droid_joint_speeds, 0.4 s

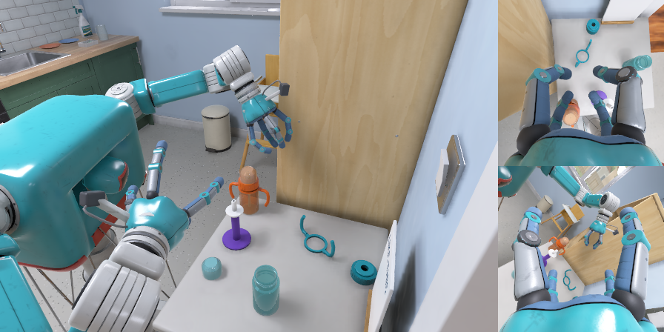R joints 50 40 10 97 -54 89 -130, 427 -212 347, -12 99 -7, 98 12 13, 126, tips 0 -73 123, 72 0 123, 0 72 123, -72 0 123. L joints 93 44 -52 94 -106 88 8, 560 87 267, 54 -23 -81, 36 -81 46, 45, tips 0 32 122, 27 0 121, 0 -27 121, -27 0 121. Torso joints 397. Base. Camera 630 -585 657, -17 81 -56, 98 19 -3

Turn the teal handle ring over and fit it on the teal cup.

[0.01, 0.00, 0.00, 0.00, 0.00, 0.00, 0.00, 0.00, 0.000, 0.000, 0.000, 0.000, 0.000, 0.000, 0.000, 0.000, 0.000, 0.000, 0.000, 0.000, -0.09, -0.42, -0.33, -0.58, -0.20, -0.03, 0.21, 0.56, 0.000, 0.000, 0.000, 0.000, 0.000, 0.000, 0.000, 0.000, 0.000, 0.000, 0.000, 0.000, 0.000, 0.000, 0.000, 0.000]
